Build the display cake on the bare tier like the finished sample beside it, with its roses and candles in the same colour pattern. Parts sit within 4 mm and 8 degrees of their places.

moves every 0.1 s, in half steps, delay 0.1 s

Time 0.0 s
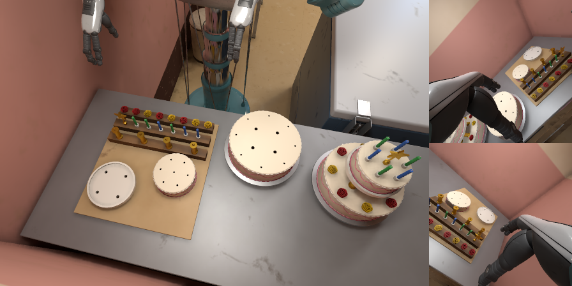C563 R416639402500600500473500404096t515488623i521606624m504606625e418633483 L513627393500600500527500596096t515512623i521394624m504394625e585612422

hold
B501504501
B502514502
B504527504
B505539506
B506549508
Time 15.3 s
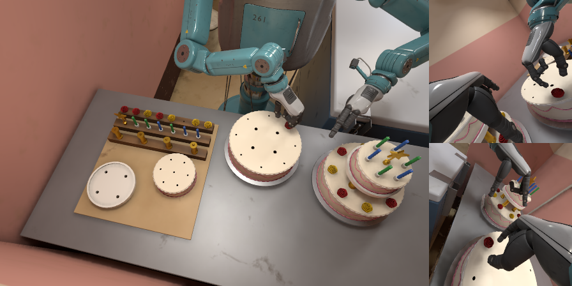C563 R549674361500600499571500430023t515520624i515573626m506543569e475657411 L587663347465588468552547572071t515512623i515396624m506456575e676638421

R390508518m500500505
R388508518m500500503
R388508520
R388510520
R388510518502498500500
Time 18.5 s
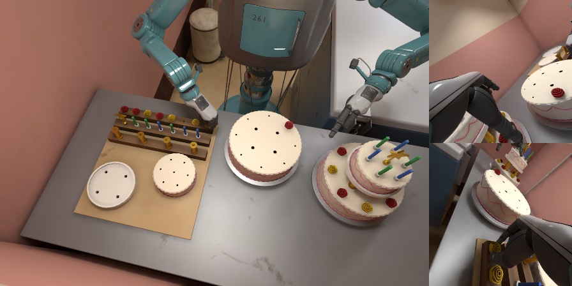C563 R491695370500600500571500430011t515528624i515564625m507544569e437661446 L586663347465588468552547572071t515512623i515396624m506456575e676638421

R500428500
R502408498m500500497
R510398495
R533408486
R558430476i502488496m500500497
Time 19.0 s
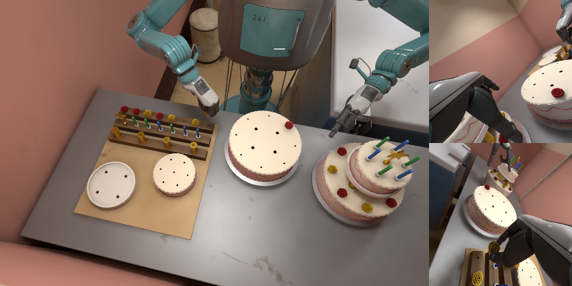C563 R494672369500600500571500430010t515528624i515563625m507544566e436653436 L586663347465588468552547572071t515512623i515396624m506456575e676638421

R583460466
R597482461
R603494457t502513496m500501499
R605498457
R605500457
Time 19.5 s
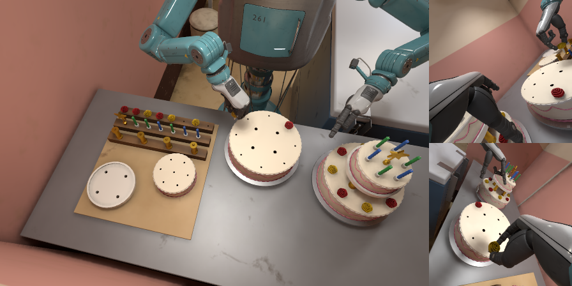C563 R519667359500600501571501430011t515528624i516563625m507544563e454652417 L586663347465588468552546572071t515512623i515396624m506456575e676638421

R605502457
R603502457
R603500459
R603500459
R603502459e583464468
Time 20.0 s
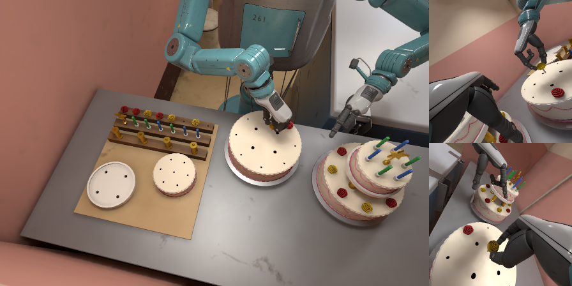C563 R547667348499600501571501430010t516529624i516562625m507545563e477647404 L586663347465588468552546572071t515512623i515396624m506456575e676638421

R587510464e560456472
R566516473e540458479
R537526483e517474489
R515528493e500488496
R500518498e492496499
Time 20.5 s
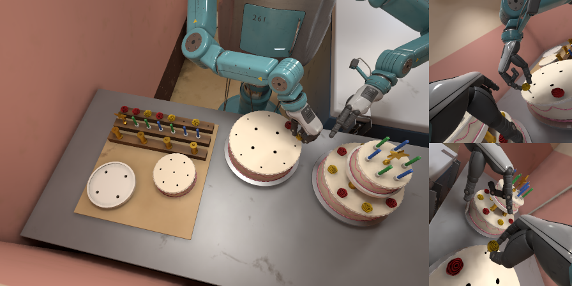C563 R562672342499600500571501430010t516529624i516562625m507545563e487638400 L587663347465588468552547572071t515512623i515396624m506456575e676638421

R498506498
hold
hold
R498502496500500498500
R496506494500500496500e492498499
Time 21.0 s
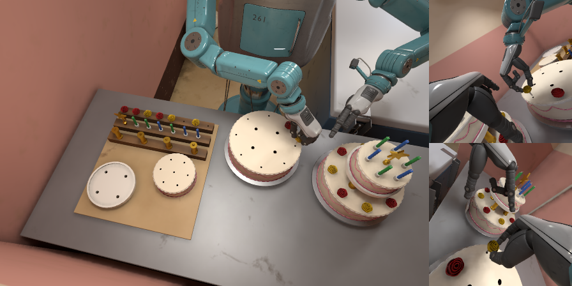C563 R562672341500600500571500430010t516529624i516562625m507545563e487638400 L587663347465588468552547572071t515512623i515396624m506456575e676638421

R496512494500500496500e490496499
R498516498e492496499
R500522500e494498500
R500526500e496500500
R500526500e496502500
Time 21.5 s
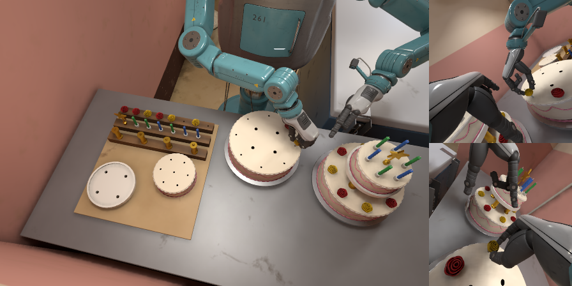C563 R561677341502600500571499430010t516529624i516562625m507545563e485638399 L587663347465588468552547572071t515512623i515396624m506456575e676638421

R500522500e496500500
R500514500
hold
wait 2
R502504500
R502506500
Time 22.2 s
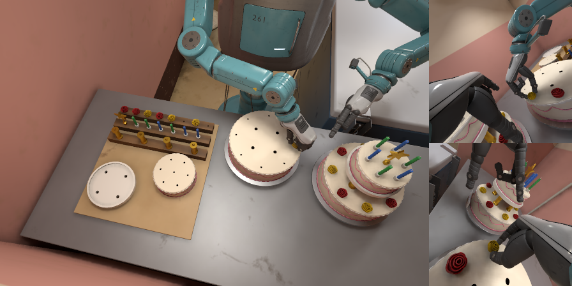C563 R561680340502600500571499430010t515529624i516562625m507545563e484638399 L586663347465588468552547572071t515512623i515396624m506456575e676638421

hold
hold
Rt502509498i501491497
Rt500503499i500497499
Rt500499500i500501500
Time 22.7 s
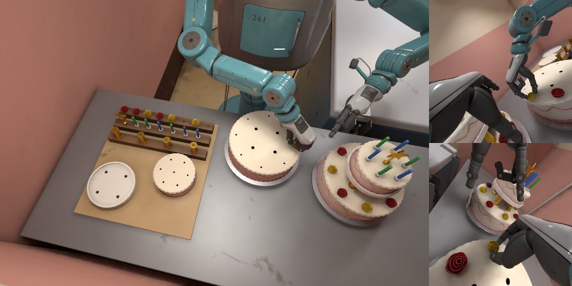C563 R561681340502600500571499430010t515529624i515562625m507545563e484638399 L586663347465588468552547572071t515512623i515396624m506456575e676638421

R502500502t500499500i500501500
R500490502t500499500i500502500
R496476502t501498500i501502500
R479464507t501494500i501507500m500500502
R459462513t501493500i500508500m500499506
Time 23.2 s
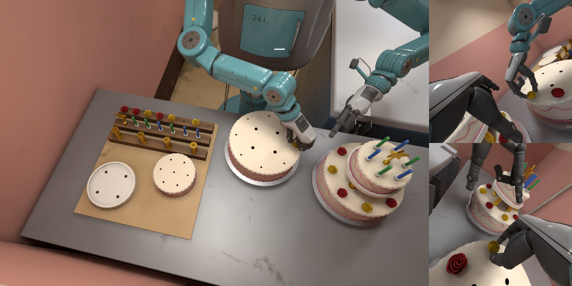C563 R561678341502600500572499430014t515526624i516565625m507545563e482636399 L587663347465588468552547572071t515512623i515396624m506456575e676638421

R432476521t500496500
R412492530m499500506
R399502535m499500506
R397506535e403504541
R397506535m500500502
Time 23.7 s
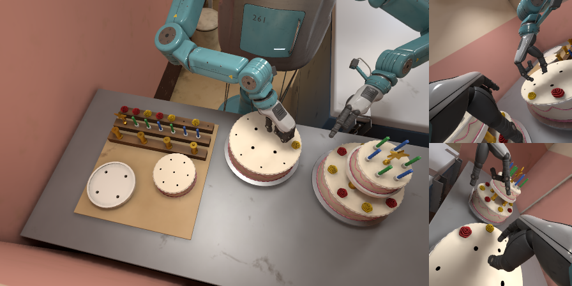C563 R540674348502600500571498430023t515521624i516573625m506544572e460638406 L586663347465588468552547572071t515512623i515396624m506456575e676638421

R397506535502500502500m500500502
R397506535
R397504535
R397504535
R399504535
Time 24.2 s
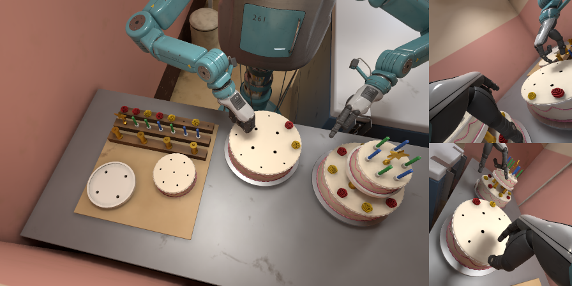C563 R512675357501600500571499430023t515521624i516573625m506543574e438638422 L586663347465588468552547572071t515512623i515396624m506456575e676638421

R399506535
R397504535500500502500
R397504535
R399504535e455474575
R399506535
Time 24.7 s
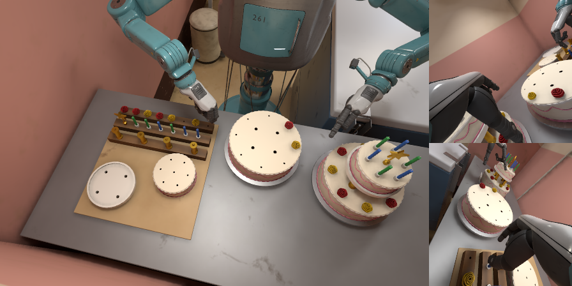C563 R485676367501600500571499430023t515521624i516573625m506543574e423634443 L586663347465588468552547572071t515512623i515396624m506456575e676638421

R397504535
R397504535
R399504533
R406504531
R418504528
